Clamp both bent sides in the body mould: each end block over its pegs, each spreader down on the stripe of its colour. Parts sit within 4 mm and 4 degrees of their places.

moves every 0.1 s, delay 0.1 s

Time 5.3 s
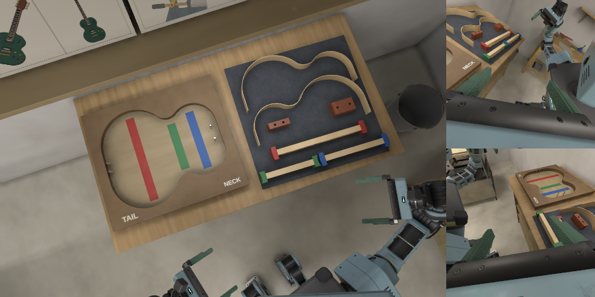C581 R600749251413549493485488598110e678791238 L498740204579542545557477421110e438784145

hold
R500498500 L500498500
R500493499e500494500 L500493499e500492498
R501487499e500488500 L501486499e500485496
R501481499e501482499 L501481499e501480497
R500476500e502476498 L500477499e502477498
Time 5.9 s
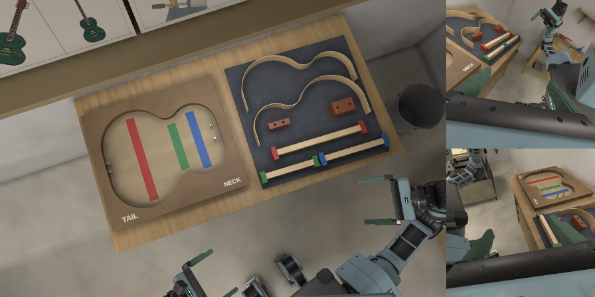C581 R601745251413549493485488598110e678788238 L498735203579542545557478421110e438780144

R500475500501500500500e502474498 L500475500e502474498
R500478500e502478498 L500478500501500501500e502477498
R500480500e502480498 L500480500e502479498
R500480500e502480498 L500480500e502479498
R500481500e501481498 L500481500e501480497
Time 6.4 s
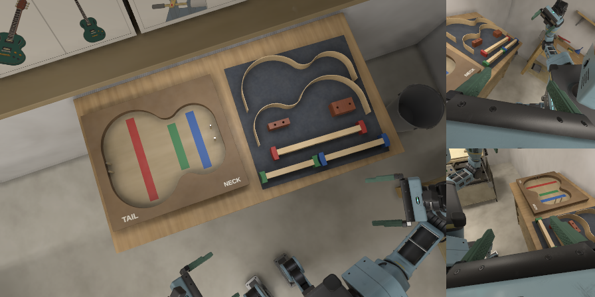C581 R601732251413549493485487598110e679775237 L499723203579542545557479420110e439767143

R500480500e501481498 L500481500e502480497
R500479500e501480498 L500480500e502479497
R501478500e502478498 L500478500e502477496
R500480500e502480497 L500479500e502478496
R500479500500500501500e502478497 L500478500e502477496
